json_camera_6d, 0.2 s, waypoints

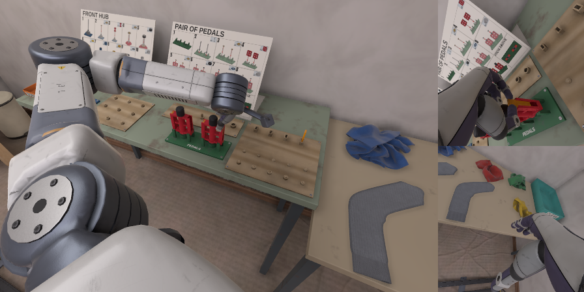R 574 304 96, 0 70 72, 74 -48 47, 96, tips 15 -12 123, 21 106 124, 4 106 125, -13 107 122, -28 104 102. L 8 -66 662, -33 54 78, -35 69 -63, 3, tips 17 -33 107, 19 -58 108, 6 -43 66, -10 -41 60, -21 -41 54. Base. Head 47 46. Camera 534, 0 -70 -72
{"right": {"position": [0.574, 0.304, 0.096], "rotation": [-0.677, -0.528, 0.514, 0.736, -0.485, 0.472], "gripper": 0.096, "thumb": [0.015, -0.012, 0.123], "index": [0.021, 0.106, 0.124], "middle": [0.004, 0.106, 0.125], "ring": [-0.013, 0.107, 0.122], "little": [-0.028, 0.104, 0.102]}, "left": {"position": [0.008, -0.066, 0.662], "rotation": [0.876, 0.482, 0.036, -0.355, 0.693, -0.628], "gripper": 0.003, "thumb": [0.017, -0.033, 0.107], "index": [0.019, -0.058, 0.108], "middle": [0.006, -0.043, 0.066], "ring": [-0.010, -0.041, 0.060], "little": [-0.021, -0.041, 0.054]}, "base": [0.000, 0.000, 0.000], "head": [0.828, 0.800]}

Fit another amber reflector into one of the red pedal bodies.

{"right": {"position": [0.575, 0.303, 0.096], "rotation": [-0.677, -0.528, 0.513, 0.736, -0.485, 0.472], "gripper": 0.096, "thumb": [0.015, -0.012, 0.123], "index": [0.021, 0.106, 0.124], "middle": [0.004, 0.106, 0.125], "ring": [-0.013, 0.107, 0.122], "little": [-0.028, 0.104, 0.102]}, "left": {"position": [0.009, -0.062, 0.666], "rotation": [0.861, 0.505, 0.066, -0.356, 0.689, -0.631], "gripper": 0.000, "thumb": [0.019, -0.035, 0.105], "index": [0.019, -0.056, 0.106], "middle": [0.006, -0.044, 0.066], "ring": [-0.011, -0.042, 0.059], "little": [-0.021, -0.041, 0.053]}, "base": [0.000, 0.000, 0.000], "head": [0.827, 0.800]}
